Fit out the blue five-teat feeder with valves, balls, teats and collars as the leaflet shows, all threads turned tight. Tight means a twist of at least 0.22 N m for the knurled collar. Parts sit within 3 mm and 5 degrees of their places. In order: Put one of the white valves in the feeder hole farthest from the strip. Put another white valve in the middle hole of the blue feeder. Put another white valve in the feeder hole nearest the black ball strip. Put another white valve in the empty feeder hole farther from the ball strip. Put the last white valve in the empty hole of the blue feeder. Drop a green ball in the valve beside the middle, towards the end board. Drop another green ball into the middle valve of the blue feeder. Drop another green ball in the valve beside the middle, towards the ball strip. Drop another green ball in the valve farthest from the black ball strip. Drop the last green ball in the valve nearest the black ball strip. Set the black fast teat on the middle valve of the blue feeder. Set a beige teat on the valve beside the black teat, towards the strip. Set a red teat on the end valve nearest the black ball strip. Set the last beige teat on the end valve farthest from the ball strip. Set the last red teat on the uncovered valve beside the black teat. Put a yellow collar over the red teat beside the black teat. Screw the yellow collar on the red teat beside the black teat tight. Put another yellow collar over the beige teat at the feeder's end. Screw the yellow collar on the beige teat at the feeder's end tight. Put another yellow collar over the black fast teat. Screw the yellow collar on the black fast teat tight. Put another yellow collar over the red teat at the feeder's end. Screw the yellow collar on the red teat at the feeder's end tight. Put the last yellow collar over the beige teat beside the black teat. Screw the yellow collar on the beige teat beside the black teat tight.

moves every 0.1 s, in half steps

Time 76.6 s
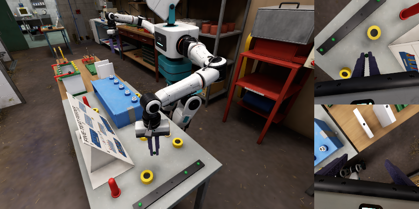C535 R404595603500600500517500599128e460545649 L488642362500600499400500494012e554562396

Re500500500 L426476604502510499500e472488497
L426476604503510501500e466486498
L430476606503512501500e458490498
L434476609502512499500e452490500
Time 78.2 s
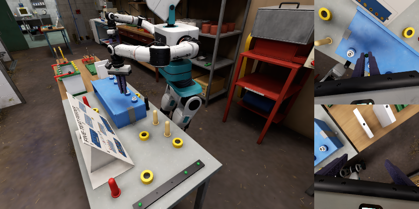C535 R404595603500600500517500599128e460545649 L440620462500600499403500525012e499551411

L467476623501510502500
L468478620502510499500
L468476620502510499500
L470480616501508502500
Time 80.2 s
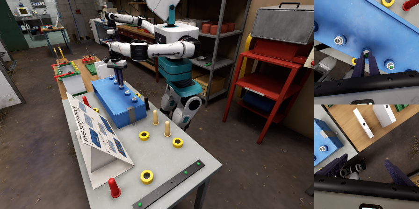C535 R404595603500600500517500599128e460545649 L428626497500600500407500536012e475553439

hold
L500500500500500500510
hold
hold
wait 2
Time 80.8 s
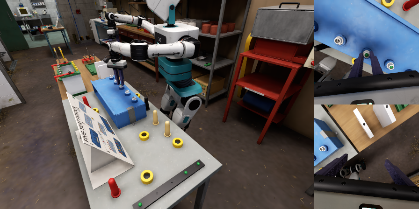C535 R404595603500600500517500599128e460545649 L428627497500600500407500536022e475553439

hold
hold
hold
L500474500
L503446493500500500509
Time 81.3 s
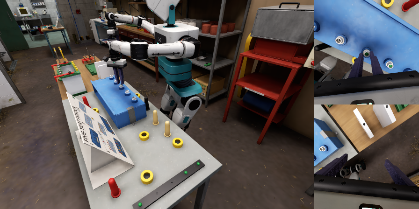C535 R404595603500600500517500599128e460545649 L428623497500600500407500536022e475552439

L518434465
L534442434500496500500
L545472407500494500500
L553506393499494498500
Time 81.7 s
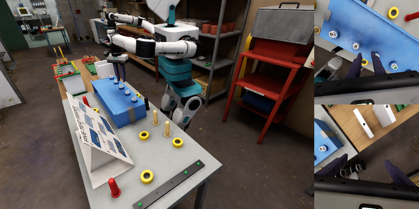C535 R404595603500600500517500599128e460545649 L436614481499600500406499533031e484547427

L557522388501494497500e580510409
L558524387501492497500e587510416
L558524387499492498500
L559524389499494498500
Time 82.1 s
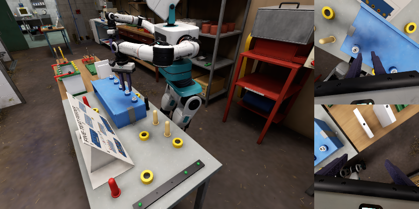C535 R404595603500600500517500599128e461545649 L449619457500600500404500528031e503550408

L559524389499494498500
L560522390499492498500
L564522393499492498500
L568522395499494498500
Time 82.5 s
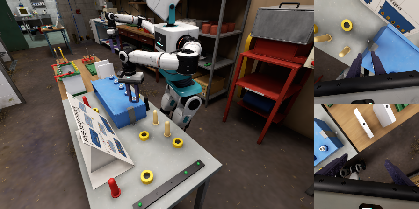C535 R404595603500600500517500599128e461545649 L462624433500600501403500522031e526555398

L572524397500494500500
L575524398498492501500
L576522399497492499500
L579522405499494498500
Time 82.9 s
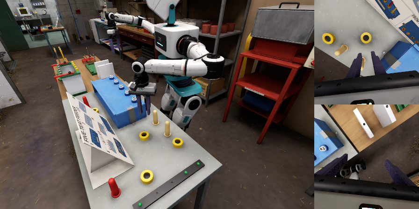C535 R404595603500600500517500599128e461545649 L479629411500600500402500517031e550559395

L582522405499494498500
L586522407499492498500
L588522411499492498500
L589522412497492499500
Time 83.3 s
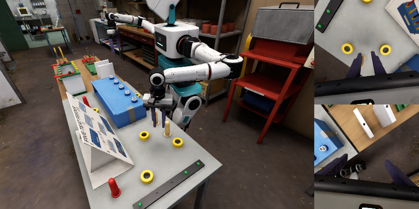C535 R404595603500600500517500599128e461545649 L498634390500600501401500512031e570562399

Re500500500 L591522416498494501500e569514530
L594522416500494500500e562514530
L594522416500494500500e552512529
L595522418499492498500e538508523
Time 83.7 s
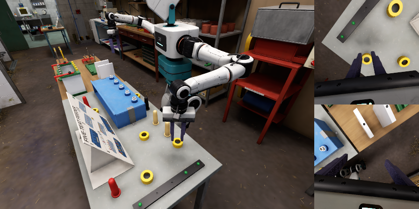C535 R404595603500600500517500599128e461545649 L519639372499600501400499507031e584564406

L593522419499492498500
L590526421499494498500
L572540435497496499500
L551554453497496499500
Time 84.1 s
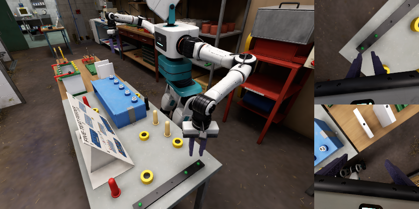C535 R404595603500600500517500599128e461545649 L536646357500600501400500502031e588564409

L527552476
L508540490e493508497
L502522499e496508498
hold
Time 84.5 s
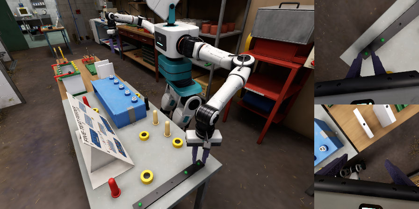C535 R404595603500600500517500599128e461545649 L539654355500600500400500502031e587565408

hold
hold
L500512500
L500526500
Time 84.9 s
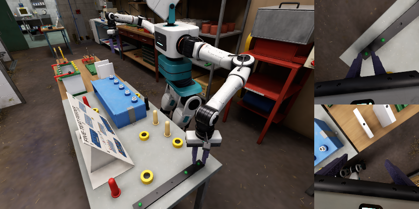C535 R404595603500600500517500599128e461545649 L539655355500600500400500502031e587565408

L500526500
L501520502
hold
L500502500
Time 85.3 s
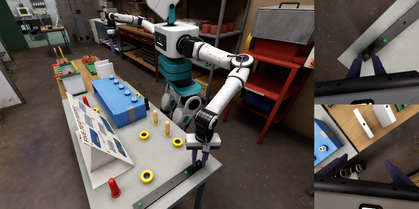C535 R404595603500600500517500599128e461545649 L539659355500600500400500502031e586565407

hold
L500500500500500500478
hold
hold
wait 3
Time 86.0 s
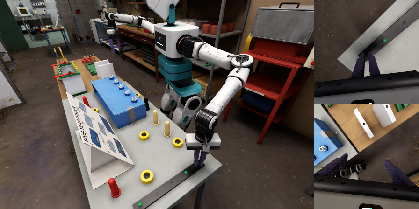C535 R404595603500600500517500599128e461545649 L539659355500600500400500502013e586565407

hold
hold
L500500500500500500496
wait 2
L498476501
L493450504
L479430518500502500500
